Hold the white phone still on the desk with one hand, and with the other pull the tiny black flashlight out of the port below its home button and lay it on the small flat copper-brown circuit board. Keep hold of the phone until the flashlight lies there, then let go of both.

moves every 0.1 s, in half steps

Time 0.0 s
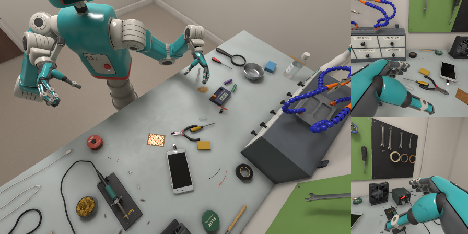C561 R435583318575552459480459411063t510492581i514569582m503570583r492570580l481569568e379614344 L522610360459558430414501551064t510508581i514431582m503430583r492430580l481431568e494631414

R497498503 L499498501
Lm500501500
Li499500500m500513499r500507501l500501501
Lt500500499i497500499m500529490r500528496l501516505
Li496500498m501537475r501542478l504536497
R499500501 Lt500500498i497500498m501528471r502535465l505541479
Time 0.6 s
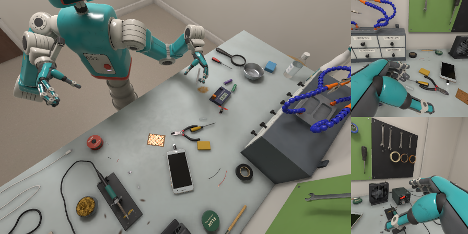C561 R435583318575552459480459411063t510492581i514569582m503570583r492570580l481569568e379614344 L522610360459558430414501551052t510507581i511432582m503458573r492457576l483448572e494631414

Lr501517471l504527470
Lr500503485l501509475
Lm501501495r500500496
Ll500499495
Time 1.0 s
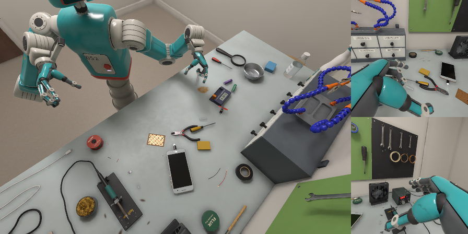C561 R435583318575552459480459411063t510492581i514569582m503570583r492570580l481569568e379614345 L522610360459558430414501551046t510507579i510431580m504472552r493474547l486475542e494631414

Rt505502501i500502499m500501500 Lm500500497r500500498
Rt524517500i501506497m500506499r500503499
Rt538538491i502516491m500515497r499509497l498503498
Rt534555478i503521486m500522492r498519490l496506496 Lr500500499
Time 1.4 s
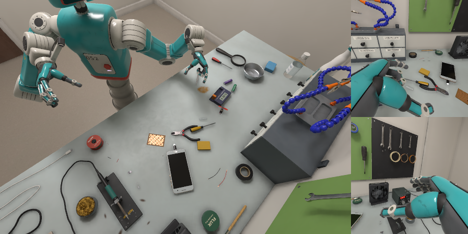C561 R435583318575552459480459411060t532506582i515576579m503576582r492573579l481569567e379614345 L522610360459558430414501551047t510507579i510431580m504471549r493474545l486474540e494631414

Rt510560468i503519485m500524487r497521487l493511491
Rt491545474m500514491l494510490
Rt484525485m500507494r498508493 Lr500500499
Rt489508497m500503496r499503496
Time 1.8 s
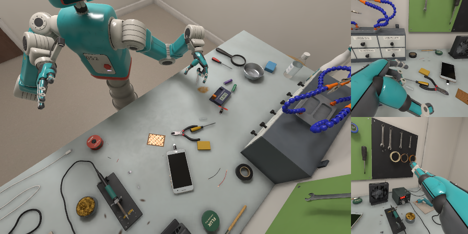C561 R435583318575552459480459411020t542566550i518594565m502598571r489594567l475579559e379614345 L522610360459558430414501551047t510507579i510431580m504471549r493474544l486474539e494631414

Rt495503499m500503496r500501499
R510502496496498499500t498501500 L497494497504498498500t500496497i500504497
R529506484490492499500 L498488487508494497500t500495497
R550514473482486502500 L498480473514490497500t500496496i500504496
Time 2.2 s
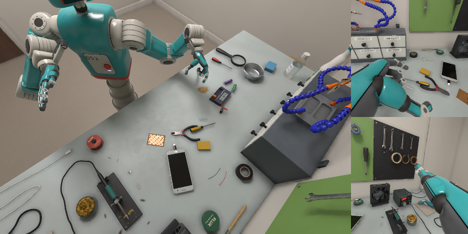C561 R438584316576551460482457412019t537569549i518595564m502601567r489595566l474580558e380615345 L522609359461561431413500550041t510504578i510435578m504471549r493474544l486474539e495630414

R564524468473482505500r500500499e506508503 L498474462521486495500t500496497i500503497
R563530469472480509500 L495470453523482494500t500491501i500510500m500500499r500500499l500500499
R555532475473478513500 L492470448523480494500t500498498i500502498m501500500l500501500
R546532483475476518500r500499500e501498499 L489472445525482494500t500491500i501509499m500500499l500500499
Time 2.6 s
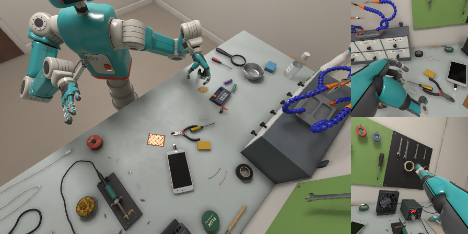C561 R451590309578549461498440420019t537569549i518595564m502601567r489593567l474580558e382617345 L522604349471573438408496539031t510497576i510442576m504471548r493474543l486474539e507620411

R538532489476478519500r500502497e497490494 L488474444525482494500t501483497i502516496m500500498r500500498l500500498
R530530495478478520500 L487476441523482494500t500503499i500497499m500500501r500499500l501500500
R525528499481478523500l500501498 L485480438523482494500m500500501l500500501
R521526501482478524500 L483482437523482494500r500500501
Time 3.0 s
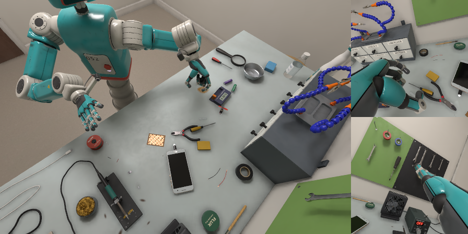C561 R458597308576555466520429432019t537569549i518595564m502601567r489593567l474580558e381614344 L520600336482584449403494525027t510495575i511443575m504472549r493473543l486474539e518604399

R517526502484478526500 L480484434523482494500l500500501
R514524505485476527500 L479486433524482495500
R510520507488476527500 L477488434524480495500
R507518507488478527500 L477490434523480494500
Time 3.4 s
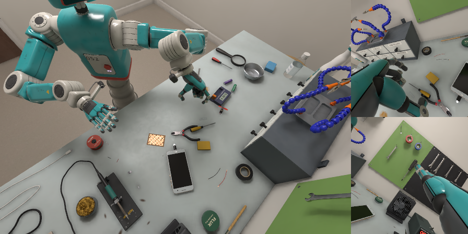C561 R462603308570566472545429446019t537569549i518595564m502601567r489594567l474580558e379607341 L516598322491593463401495511035t510500574i510439574m504471549r493474543l486474539e519587381

R507518507489478529500 L476494433523482494500
R507516507491476527500 L476498433523482494500
R506514508491476527500 L475502434523482494500e442440416
R503512508492478526500 L476504441521482495500e435448424
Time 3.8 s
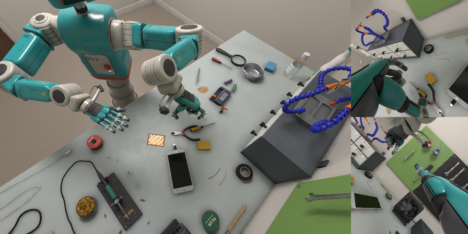C561 R464607309560577478566437460019t537569549i518595564m502601567r489594567l474580558e379594339 L512598308499598479400498496035t510500574i510439574m504471549r493474543l486474539e511574364

R502508507495480523500e518426498 L481502451517484497500e434464433
R502506507496484518500e521434504 L485504464514488497500e441482443
R502504507496490513500 L490502473508492497500e451492456
R499502507496494507500 L491502486506494497500
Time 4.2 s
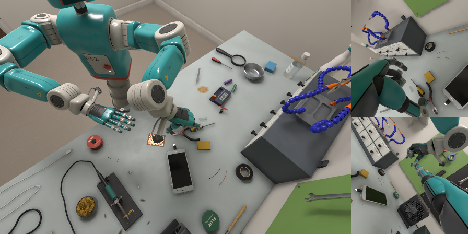C561 R464609309551584481579446471019t537569549i518595564m502601567r489594567l474580558e383581340 L509599299503599490401502487035t510500574i510439574m504471549r493474543l486474539e499569353

hold
hold
hold
L497498503
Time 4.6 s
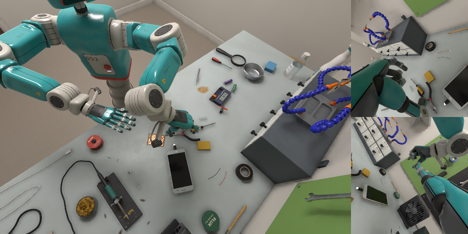C561 R464609309550584481580446472019t537569549i518595564m502601567r489594567l474580558e383579340 L509599298504600491401502485035t510500574i510439574m504471549r493474543l486474539e497569351

hold
R499504507 L497502503
R499514507e500528494 L499512504e494510494
R499528507e497556492 L499526504e494520494
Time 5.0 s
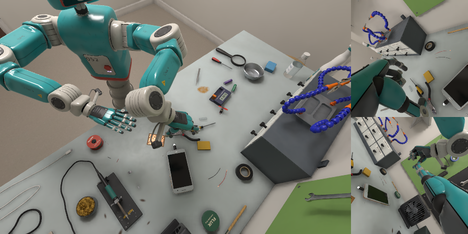C561 R464611309550584481580446472019t537569549i518595564m502601567r489594567l474580558e383581340 L509601298504600491401502485035t510500574i510439574m504471549r493474543l486474539e497569351

R499540507501500501500e496572490 L497538503e494530494
R499550507e496578490 L497548503e496536493
R499552507e497580492 L499552504e497542494
R499548507e497576492 L499548504e498544493
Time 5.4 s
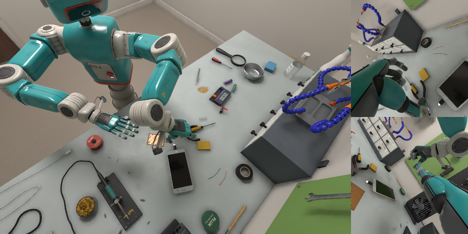C561 R464621309550585482580447472019t537569549i518595564m502601567r489594567l474580558e382597338 L509612297504600491401502485035t510500574i510439574m504471549r493474543l486474539e498576351

R497544506e498568493 L499542504e497544492
R499542504e498562493 L499540504e497542492
R499542504e501562493 L497540503e497542492
R499542504e500562494 L497542503e497542492
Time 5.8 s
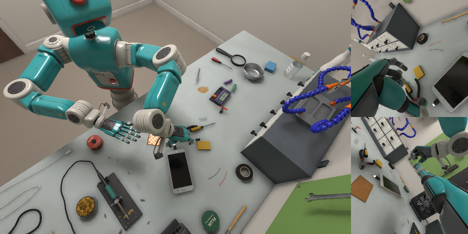C561 R464631309550585482580447472019t537569549i518595564m502601567r489594567l474580558e381611336 L509621297504600491401502486035t510500574i510439574m504471549r493474543l486474539e498585351

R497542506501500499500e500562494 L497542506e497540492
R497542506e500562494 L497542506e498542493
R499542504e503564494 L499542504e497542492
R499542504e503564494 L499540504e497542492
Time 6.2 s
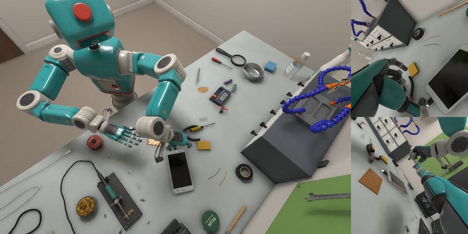C561 R464640309550585482580447471019t537569549i518595564m502601567r489594567l474580558e381624335 L509630297504600491401503485035t510500574i510439574m504471549r493474543l486474539e499593351

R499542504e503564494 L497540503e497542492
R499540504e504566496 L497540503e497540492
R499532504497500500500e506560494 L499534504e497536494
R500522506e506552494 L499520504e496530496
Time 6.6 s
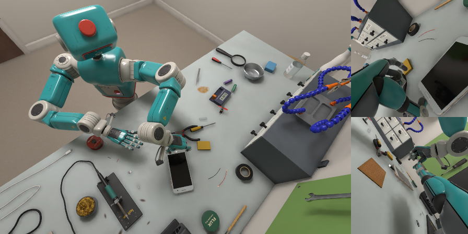C561 R464648309550585481580447472019t537569549i518595564m502601567r489594567l474580558e381637334 L509638298504600491401502486035t510500574i510439574m504471549r493474543l486474539e499601351

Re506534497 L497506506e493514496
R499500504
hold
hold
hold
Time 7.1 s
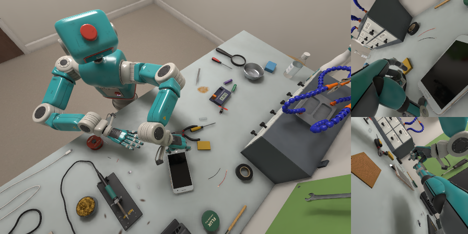C561 R464648310550585481580447472019t537569549i518595564m502601567r489594567l474580558e382641333 L508639298504600491401502485035t510500574i510439574m504471549r493474543l486474539e499602351

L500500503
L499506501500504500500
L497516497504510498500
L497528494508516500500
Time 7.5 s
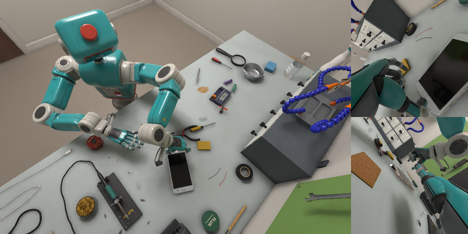C561 R464648310550585481580447472019t537569549i518595564m502601567r489594567l474580558e382641333 L508641297504600493401503490035t510500574i510439574m504471549r493474543l486474539e499603351

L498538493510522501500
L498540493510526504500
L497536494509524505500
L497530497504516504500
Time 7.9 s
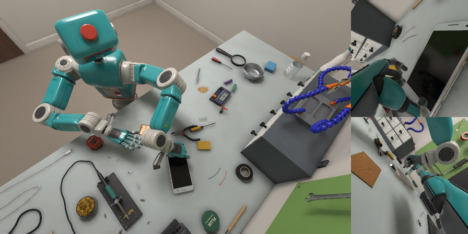C561 R464648309550585481580447472019t537569549i518595564m502601567r489594567l474580558e382641333 L508649295500600499400500507035t510500574i510439574m504471549r493474543l486474539e500606350

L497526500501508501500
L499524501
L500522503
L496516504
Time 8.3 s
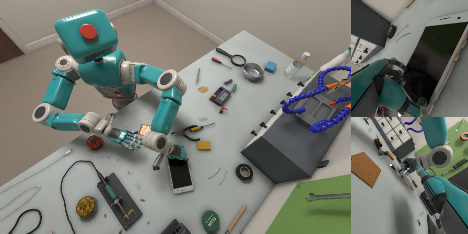C561 R464648310550585481580447472019t537569549i518595564m502601567r489594567l474580558e382641333 L508653295500600499400500510035t510500573i510438574m504471549r493474543l486474539e501608349

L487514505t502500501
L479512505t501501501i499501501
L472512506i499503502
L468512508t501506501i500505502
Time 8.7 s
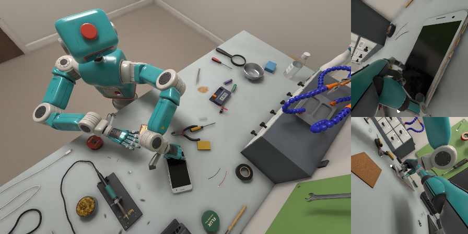C561 R464648310550585481580447472019t537569549i518595564m502601567r489594567l474580558e382641333 L504653295500600499400500509032t511494573i509434573m504471549r493474543l486474539e500607348

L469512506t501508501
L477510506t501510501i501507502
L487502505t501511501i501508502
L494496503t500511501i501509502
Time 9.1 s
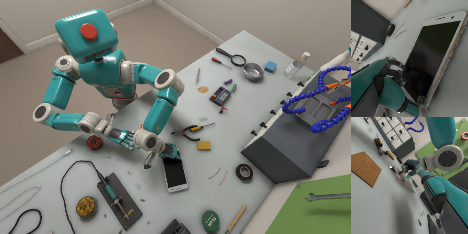C561 R464648309550585481580447472019t537569549i518595564m502601567r489594567l474580558e382641333 L501653296500600500400500509037t511501574i509437574m504471549r493474543l486474539e499606348

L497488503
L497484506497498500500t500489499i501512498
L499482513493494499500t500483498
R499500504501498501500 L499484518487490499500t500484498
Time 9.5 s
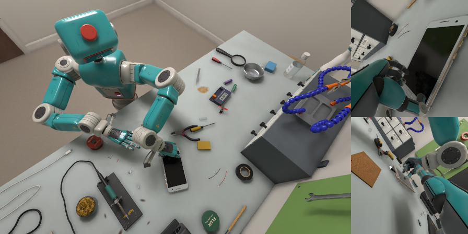C561 R464648309550585481580447472019t537569549i518595564m502601567r489594567l474580558e382641333 L501650297500600496400500507022t511492573i510449573m504471549r493474543l486474539e499605349

R501502501502496504500 L499484524483486498500i501505499
R506504497502492510500 L498488528480484498500t500499499i501505499
R510506493503488514500 L499492530479482499500t500491497i502514495m500500498r500499499l500500499
R514506491505486515500 L501498528479482499500t500500499i500501501m500499500r500499500l501500500
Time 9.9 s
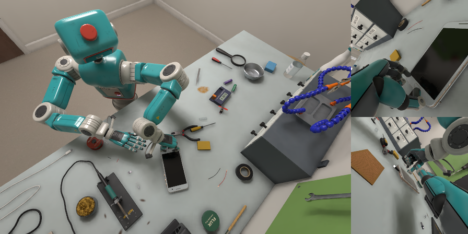C561 R466650308544589487586454476019t537569549i518595564m502601567r489594567l474580558e384639333 L501648302502598482400501494010t511484571i512459570m504471548r493473543l486474539e503604354

R514506491506488517500 L499504527479482499500t500496499i500502500m500500501
R514506491506488517500 L498508526479484499500t500501501i499494502r500500501
R514510491505490515500 L498508526482486499500
R513512493502494513500 L499508521487488499500
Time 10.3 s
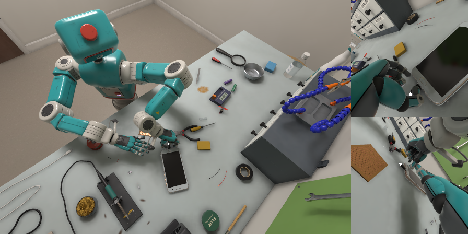C561 R469652306534594493592465482019t537569549i518595564m502601567r489594567l474580558e392636332 L501650306506595469401501483011t511484572i511454572m504471549r493473544l486474539e506605358

R510514496502496510500 L499508516490492499500i500499501
R507512498 L499506510493494499500
R503506500500500503500e510494501 L497502506
hold
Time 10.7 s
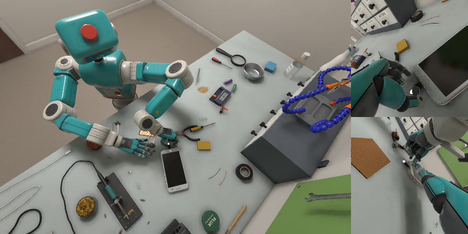C561 R470654305530595494594469483019t537569549i518595564m502601567r489594567l474580558e396635332 L501651307508593465402500480012t511484572i511454573m504471549r493473544l486474539e507606359

R497498503500500500500
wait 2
R497498503
hold
L499498504
L497496506
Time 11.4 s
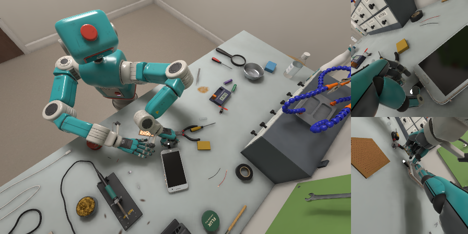C561 R470654305531595495594469483019t537569549i518595564m502601567r489594567l474580558e396634332 L501651307508593465402500480012t511484572i511454573m504471549r493473544l486474539e507606359

hold
hold
hold
R518498498500498500500
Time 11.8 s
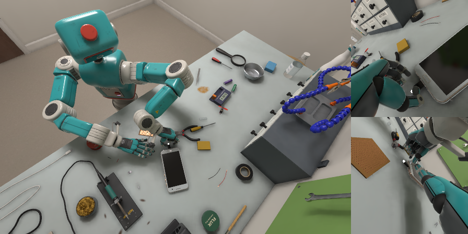C561 R471654304531595495594469483019t537569549i518595564m502601567r489594567l474580558e396634332 L501651308508593465402500480012t511484572i511454573m504471549r493473544l486474539e507606359

R538500492500494500500e560490510
R549506492e572486517
R547510495e574492521
R528518499e550500517
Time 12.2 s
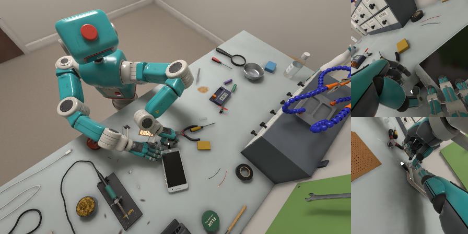C561 R481656302530595496594469486019t537569549i518595564m502601567r489594567l474580558e409632335 L501651308508593465402500480012t511484572i511454573m504471549r493473544l486474539e507606359

R507524504e519504507
R496526504
R496522504
R497518506
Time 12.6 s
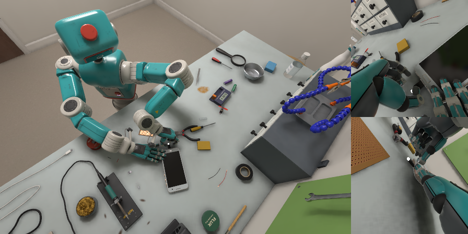C561 R481661302531595495594469485020t537569549i518595564m502602566r489596565l474580558e411634336 L501651308508593465402501480012t511484572i511454573m504471549r493473544l486474539e507606359

R496518507499498501500i500500499
Rm501499501r499500500
R497510506i500498502m501499502r500497503
Ri501497504m502498504r500497503
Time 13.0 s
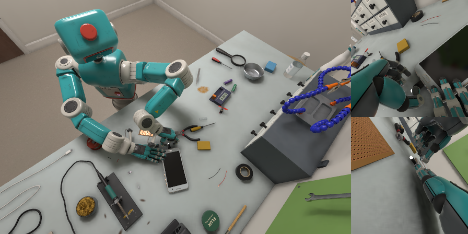C561 R481662302532595495594468486023t537569549i517598560m502605562r488598561l474580558e410635336 L501651308508593465402500480012t511484572i511454573m504471549r493473544l486474539e507606359

Ri501496506
R497504506502500504500m501496506r500496504
Ri501495506m501495507r500496504
R497506506i501496505r500496504
Rm501494507r500495504
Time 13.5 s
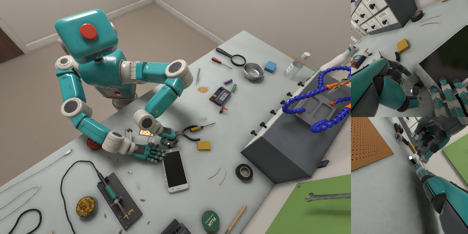C561 R481662302532594495593467486022t537569549i518597561m503604563r489598562l474580558e410635336 L501651308508593465402500480012t511484572i511454573m504471549r493473544l486474539e507606359

R497510506i500495506r499495504
R496514504r499495504
R497516503i500494507m501493508r499495504
R497516503r499496503
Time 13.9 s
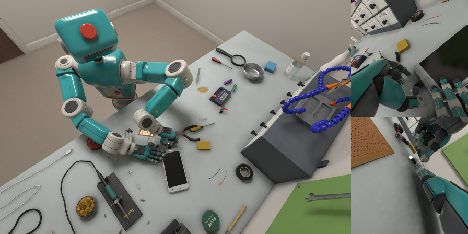C561 R481662302533594494593466486023t537569549i518598560m503605562r489598561l474581557e411636336 L501651308508593465402500480012t511484572i511454573m504471549r493473544l486474539e507606359

R497516503i500493508r499496503
R497518503m501490511r498496503
R497516503m500489512r498496503
Ri499492510m500488513r497496503
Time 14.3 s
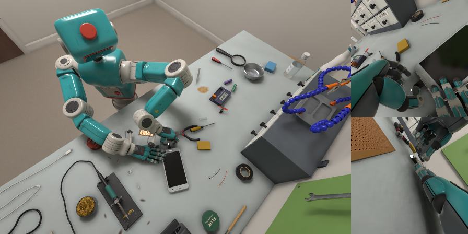C561 R481663301534594494593465487024t537569549i519599559m504606561r490599559l474581557e411636337 L500651308508593465402501480012t511484572i511454573m504471549r493473544l486474539e507606359

Ri498491511m499487514r497496503
Ri498490511m499486515
Ri498489512m499485515r496495504
Ri498488513m499484516r496496503 L501500501
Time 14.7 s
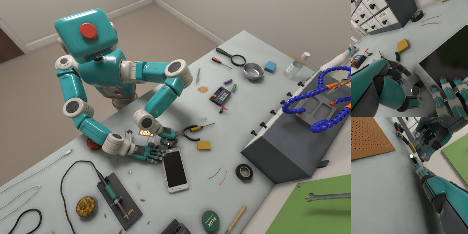C561 R481663301534594494593465487024t537569549i519599558m504606561r489599558l474581557e412636337 L501651308508593465402501480012t511484572i511454573m504471549r493473544l486474539e507606359

R497516503m498483517r497496504 L500508500500498500500
R497520503i498487513m498482517r497496505 L498518496500496500500
Ri497486514r498495506 L498520496500494500500
Ri497485515m498480518r498495507 L500518497
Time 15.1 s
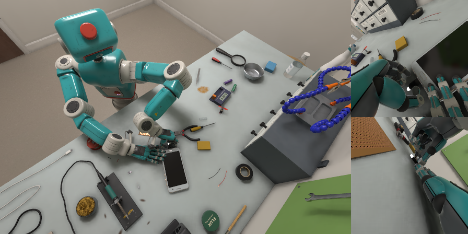C561 R481663301535594494593465487024t537569549i519599558m504606561r488599558l474581557e412637337 L500654307509593466403501477012t511484572i511454573m504471549r493473544l486474539e506606357

Ri497484516m498479519r498494508 L500514497
R496520504i497483516m498479520r498494508 L500510500500498500500
Rm498478520r498493509
Ri497482517m498477520
